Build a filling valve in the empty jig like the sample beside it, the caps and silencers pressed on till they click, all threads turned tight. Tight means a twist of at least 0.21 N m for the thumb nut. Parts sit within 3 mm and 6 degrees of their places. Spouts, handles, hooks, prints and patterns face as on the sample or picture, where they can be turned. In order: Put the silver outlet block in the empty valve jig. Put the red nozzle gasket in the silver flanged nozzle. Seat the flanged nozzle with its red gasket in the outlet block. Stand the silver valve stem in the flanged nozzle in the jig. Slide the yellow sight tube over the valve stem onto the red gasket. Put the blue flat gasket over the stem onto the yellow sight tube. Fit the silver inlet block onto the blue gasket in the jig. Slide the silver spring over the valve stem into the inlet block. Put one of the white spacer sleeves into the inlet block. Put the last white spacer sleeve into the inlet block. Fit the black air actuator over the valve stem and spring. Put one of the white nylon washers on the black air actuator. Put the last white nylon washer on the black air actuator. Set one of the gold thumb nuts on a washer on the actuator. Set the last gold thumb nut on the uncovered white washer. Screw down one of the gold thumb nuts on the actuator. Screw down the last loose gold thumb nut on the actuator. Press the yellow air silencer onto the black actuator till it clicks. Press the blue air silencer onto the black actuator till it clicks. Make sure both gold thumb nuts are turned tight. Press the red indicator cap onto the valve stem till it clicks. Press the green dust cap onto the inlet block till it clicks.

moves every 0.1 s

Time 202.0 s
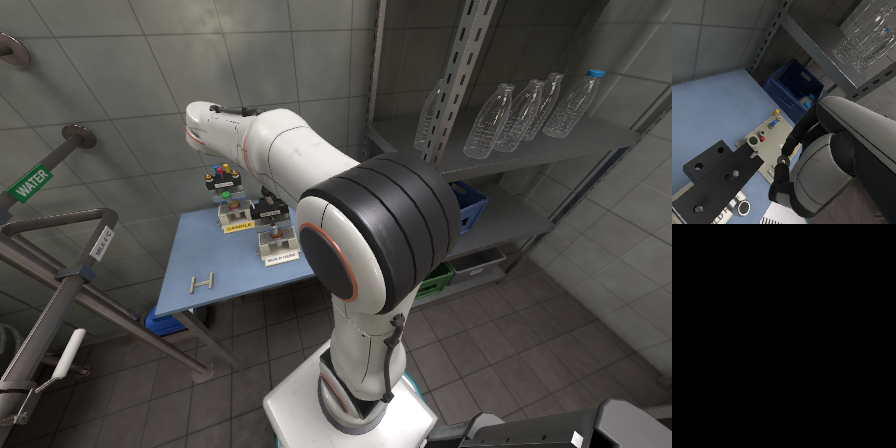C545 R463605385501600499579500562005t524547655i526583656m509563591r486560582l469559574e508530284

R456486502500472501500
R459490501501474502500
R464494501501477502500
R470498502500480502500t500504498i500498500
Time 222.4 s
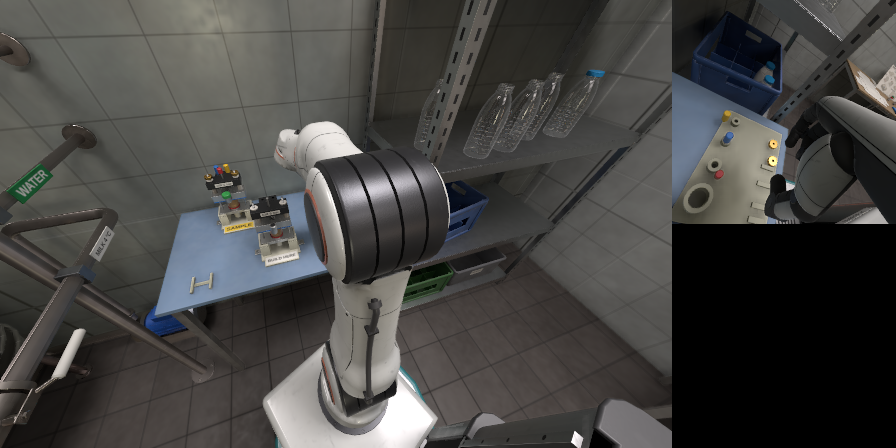C545 R509629391499600500600501508031t523530657i523602659m509562605r486557594l470555584e507531291

R544536498500521499500
R542537498500520499500
R537537498500518499500
R531537498500515498500
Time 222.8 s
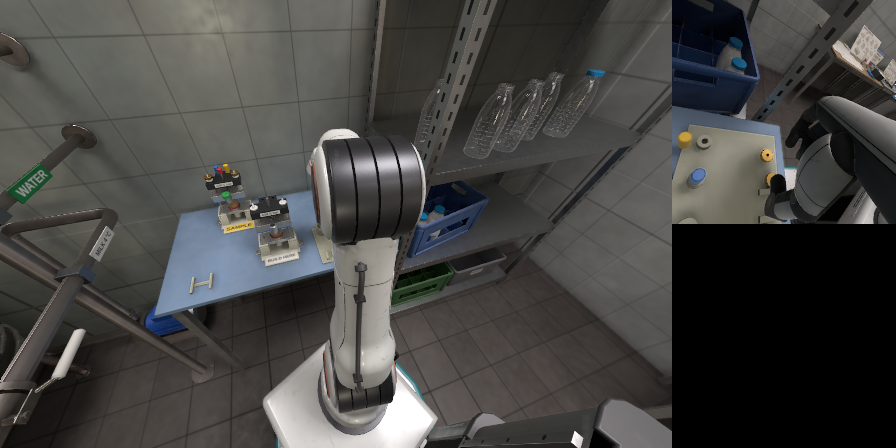C545 R527645390499600499598501479031t523530657i523602659m509562605r486557594l470555584e507533302

R522533498500511498500
R512527499500505499500
R504516499501502499500
R501507499
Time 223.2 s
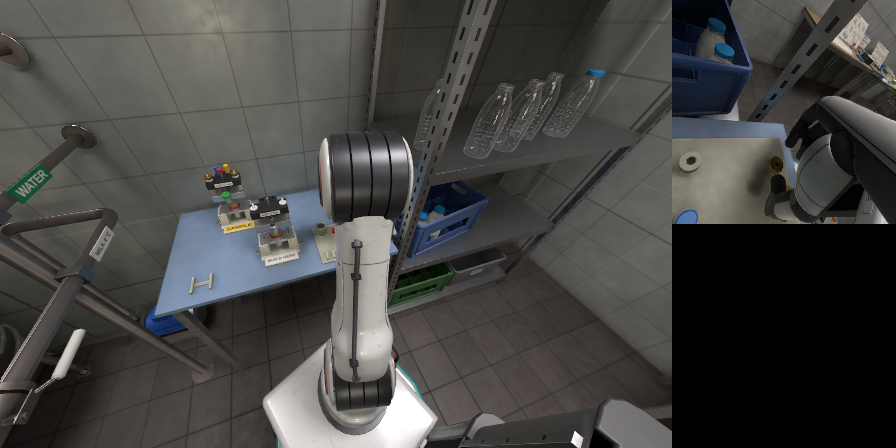C545 R533657390500600499595500468031t523530657i523602659m509562605r486557594l470555584e508535310

hold
hold
R499505500t500503497i500497497
R499512500t501505497i501495497
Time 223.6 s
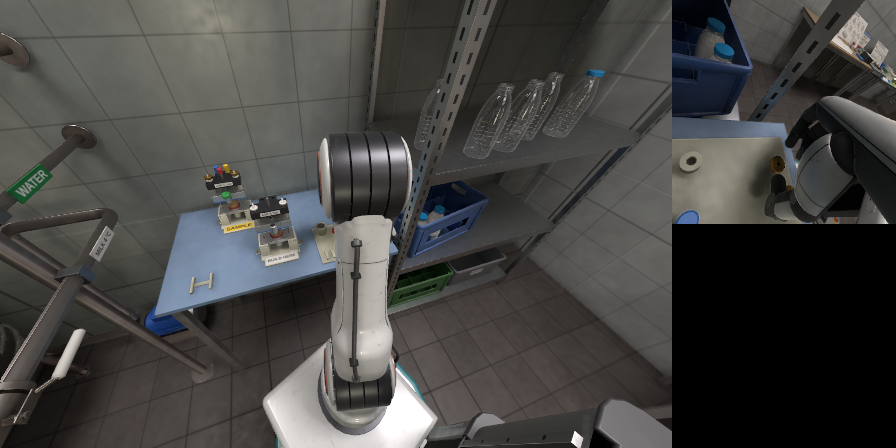C545 R533658390500600500595500468030t523531657i523602658m509562605r486557594l470555584e507535311

R500513500
R500510500i500497500
R500505499500500501500t500501500
Rt500501500i500501500
